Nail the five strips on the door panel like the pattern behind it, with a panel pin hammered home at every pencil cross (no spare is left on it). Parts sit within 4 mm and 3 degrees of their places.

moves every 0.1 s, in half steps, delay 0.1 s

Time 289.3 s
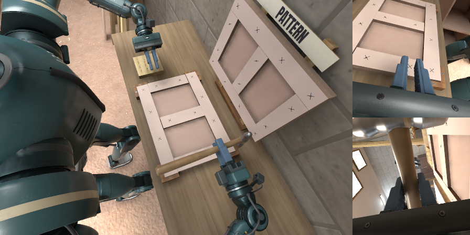C564 R545624291468503595499600497023e505610192 L487635375529550419406500466013e400582425

R525502506503500496500 L455506593
R523502505504500499500 L455508593
R519502507 L455510593
R516500504 L457514589
R514500504502500498500 L463536576
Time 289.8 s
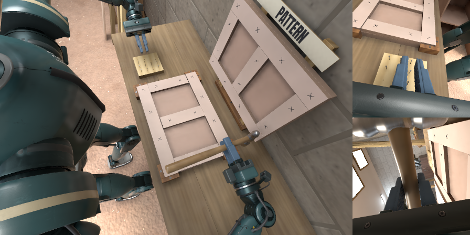C564 R551625293468501595499600499023e508612197 L474637400529550419406499466013e393579423

R512500504 L472556557
R512500504 L483560534502502502500
R512500502502500498500 L492546515
R508500501 L497526504
L500510502
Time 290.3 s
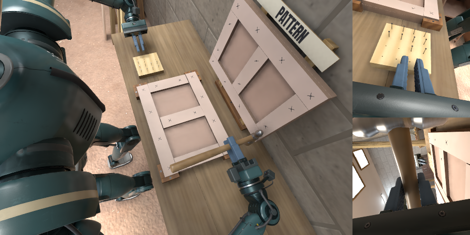C564 R554625293468500595500600500023e509613200 L470649409528551419406499467013e397582424

hold
hold
L506504483
L511508465
L514510458
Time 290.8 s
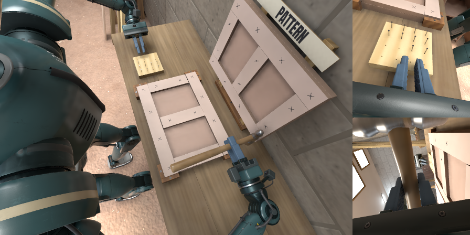C564 R554625293468500595500600500023e510613200 L471650405528551419406499467013e398582424

L514510460502498500500
L510508469
L507506481
L503504490
hold
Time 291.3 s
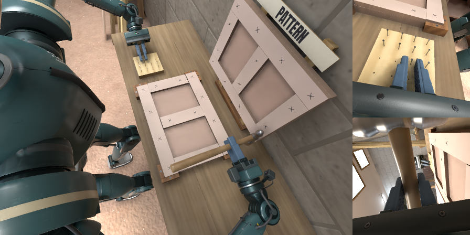C564 R554625293468500595500600500023e509613200 L474652398528552419406499466013e398583424

hold
L498498500500500500487
hold
L500500500
hold
hold
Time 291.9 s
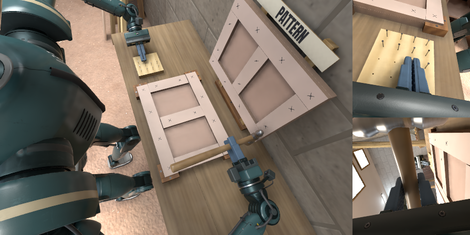C564 R554625293468500595500600500023e509613200 L474652398528552419406499466002e398583424

hold
L500478500500500500507
L503458496
L515450482
L532458462
L549476438
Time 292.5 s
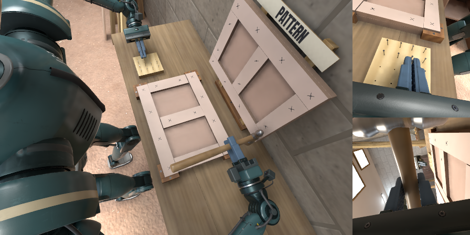C564 R554625293468500595500600500023e509613200 L476644395528552420406499466002e396581424

L563490422498500500507
L568498417
L568498417
L571498415
L570500419498500498500
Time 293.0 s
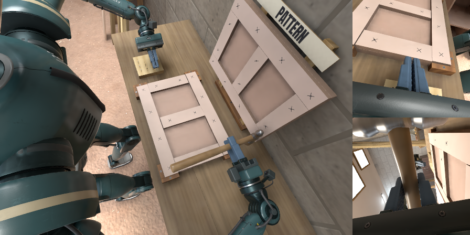C564 R554625293468500595500600500023e510613200 L494642374528552419406499467003e410589426

L572500419e575526496
L572498419498500500500e584522492
L572498421496498499500e583522485
L572500419496498497500
R500498500 L570500419
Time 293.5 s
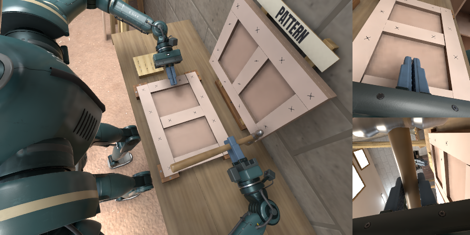C564 R554625293468500595500600500023e510613200 L516642350529549418406499467003e433596422

L570500419498500498500
L572500419496500497500
L572498419
L572498419498498500500
L572500419498498500500
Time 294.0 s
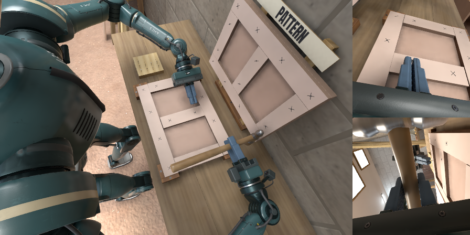C564 R554625293468500595500600500023e510613200 L533642330529547417406499467003e456601411

L570500421496500497500e578508436
L572500419496500497500
L570500419
L566502418498498498500
L553508423
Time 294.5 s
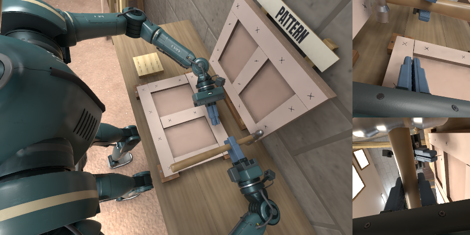C564 R554625293468500595500600500023e510613200 L555642306529545416406500467003e476603391

L536516430
L521524452500500500500
L509530477
L503524492
L500514498
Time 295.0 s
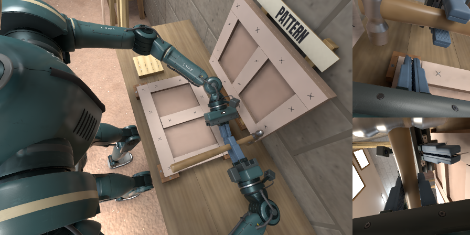C564 R554625293468500595500600500023e510613200 L560648295530544415406500467003e481607378

L500508502
L498510502
L498510500
hold
L498508500
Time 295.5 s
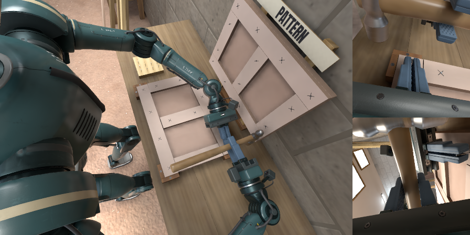C564 R554625293468500595500600500023e510613200 L560649294530544415406500467003e481608378

L498510502
L498512502
L498512502
L498510500
hold
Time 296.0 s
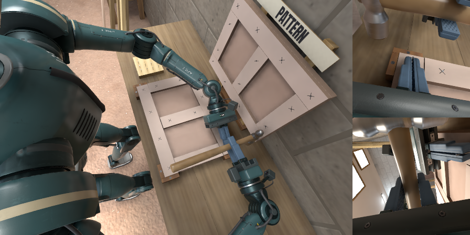C564 R554625293468500595500600500023e510613200 L560650295530544415406500467001e481609377

hold
hold
R476452497510496483500 L498504500506500503490
R452406493521490469500 L498502498509500505500
R441388492525486463500 L498502498508500503500
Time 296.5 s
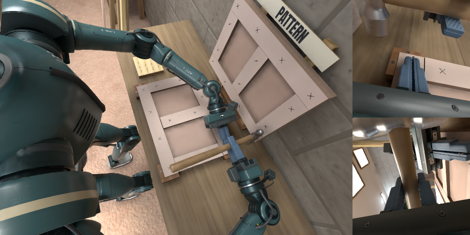C564 R549615293465497594511599508023e508611197 L560651295529547417406500467001e482607377

R443422490518488470500 L500502500504500501500
R455578490479506507500
R469700488449520535500
R495550495491504509500
R516352504539484469500e526488518
